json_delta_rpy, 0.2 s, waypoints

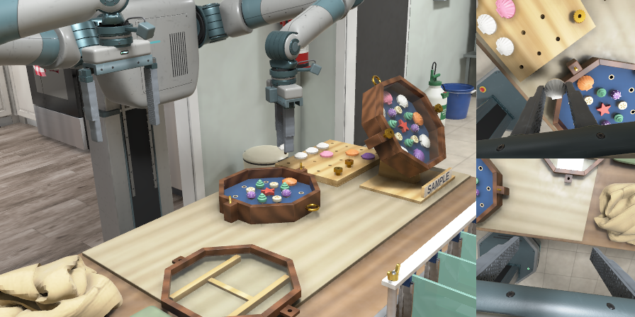R 463 -381 266, 0 0 -100, 0 -100 0, 128. L 502 71 110, 0 1 -100, 89 -46 -1, 37. Base. Camera 1359 -962 566, -66 66 -34, 72 69 -5

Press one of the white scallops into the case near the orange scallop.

{"right": {"position": {"x": 0.0, "y": 0.3, "z": 0.3}}, "left": {"position": {"x": -4.0, "y": -47.9, "z": -7.8}, "rotation": {"roll": -0.5, "pitch": -0.3, "yaw": 32.5}, "grip": 0.21}, "base": {"forward": -0.1, "left": -0.2, "turn_left": 0.0}}
